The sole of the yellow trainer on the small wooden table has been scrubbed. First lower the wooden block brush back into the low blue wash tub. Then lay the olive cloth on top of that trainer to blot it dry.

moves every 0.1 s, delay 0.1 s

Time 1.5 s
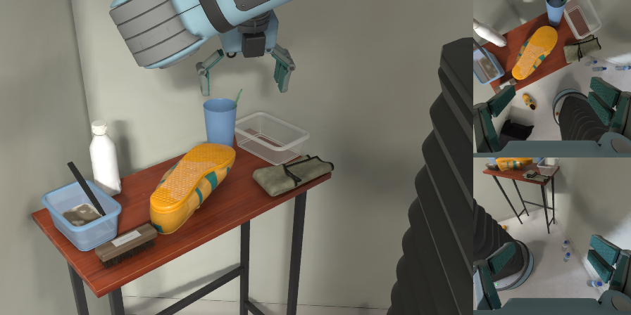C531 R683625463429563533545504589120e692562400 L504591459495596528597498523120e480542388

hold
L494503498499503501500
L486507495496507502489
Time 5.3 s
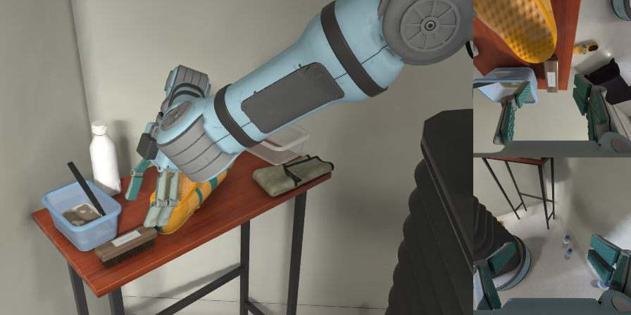C531 R682656463429563533545504589120e692591402 L460643442464592482561509422077e489584393

R501509499e502517493 L500508500e497511499
Re501505498
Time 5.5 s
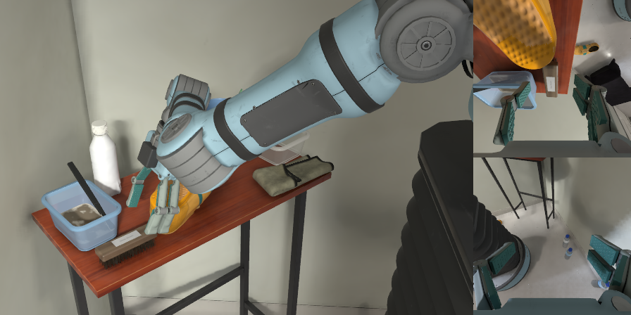C531 R682659463430563532545504589120e692596400 L460646442464592482561509422077e488587393

R500499499
hold
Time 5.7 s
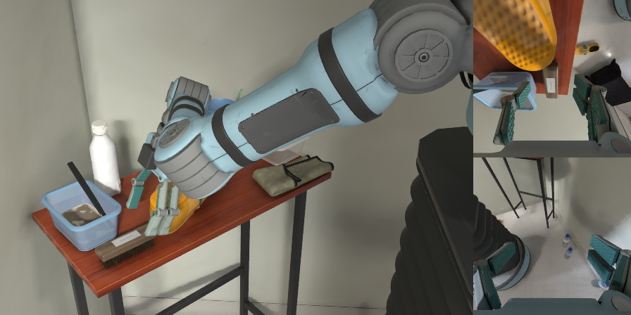C531 R683659463429563533545504589120e692596400 L460646442464592482561509422077e488587393

hold
R500501500 L500502500500500500489
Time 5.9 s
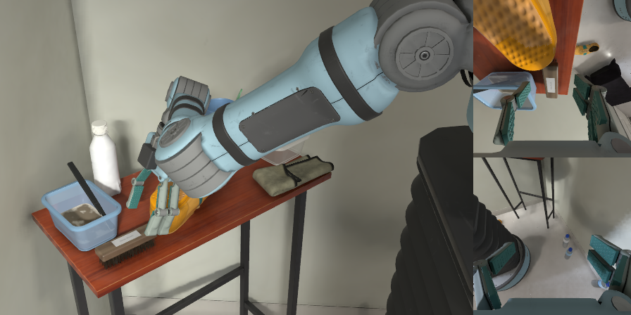C531 R683659462429563533545504589120e692595400 L460646442464592482561509422077e489587393

L499509500
L498516500500500500488
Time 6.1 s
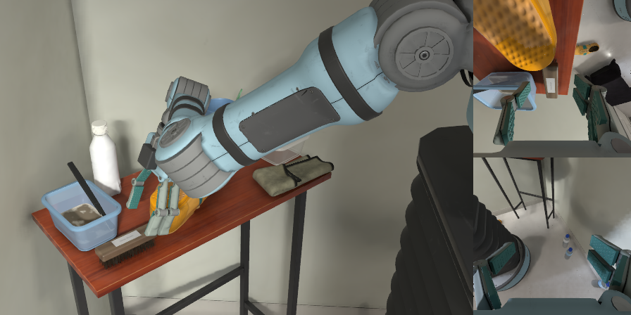C531 R683659463429563533545504589120e692595400 L460647442464592482561509422070e489587394

L496518500
L495517500
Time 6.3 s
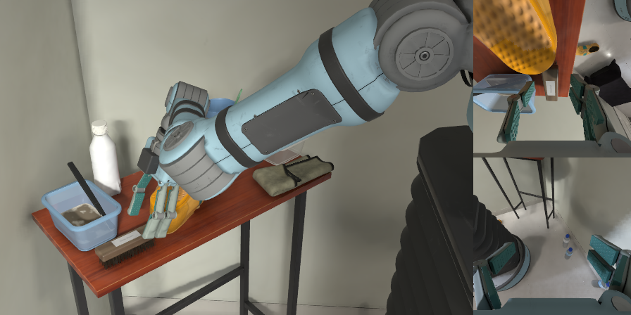C531 R683659463429563533545504589120e692595400 L459650442464592482562508422063e491589395

L495513500501501501500
L497510500
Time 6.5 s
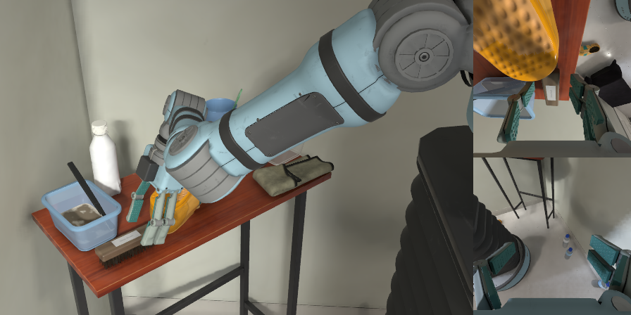C531 R683659463429563533545504589120e692595400 L458654442464592481562508422063e492590395

hold
hold
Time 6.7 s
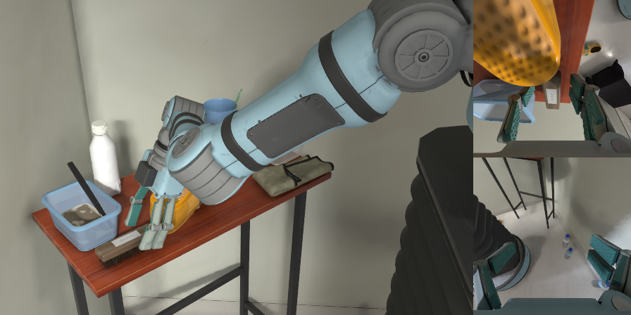C531 R683659463429563533545504589120e692595400 L458656442464591482561509421063e493591395

hold
L500501499500500500460
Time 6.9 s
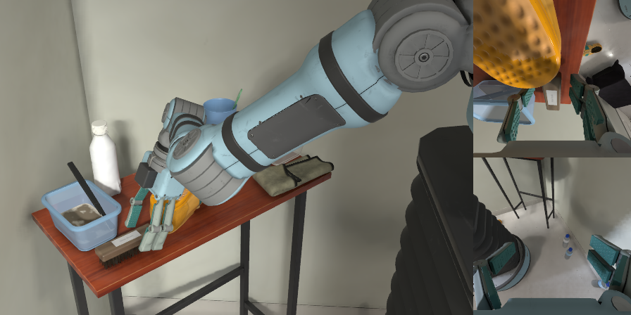C531 R683659463429563533545504589120e692595400 L458655442464591482561509421063e493591395

L500501500500500500460
L500500500500500500460
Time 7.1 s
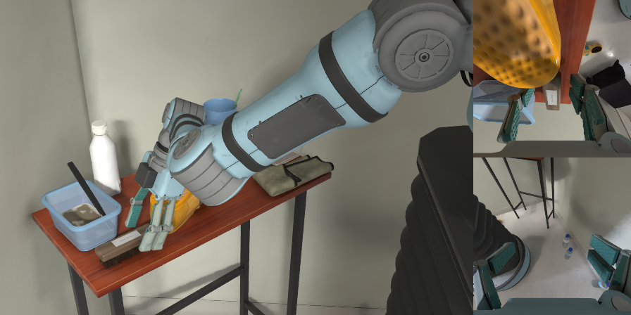C531 R683659463429563533545504589120e692595400 L458656442464591482561509421060e493591395

L500500500500500500460
L500500499500500500463
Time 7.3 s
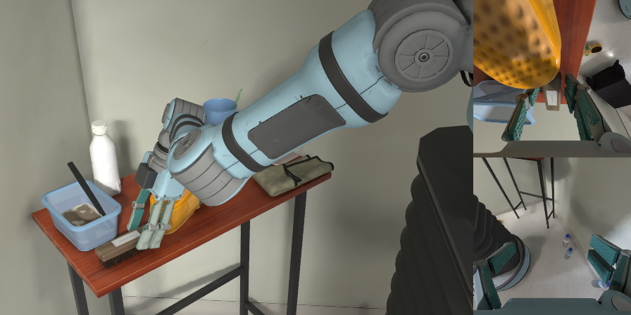C531 R683659463429563533545504589120e692595400 L458656442464591482561509421033e493591395

hold
hold
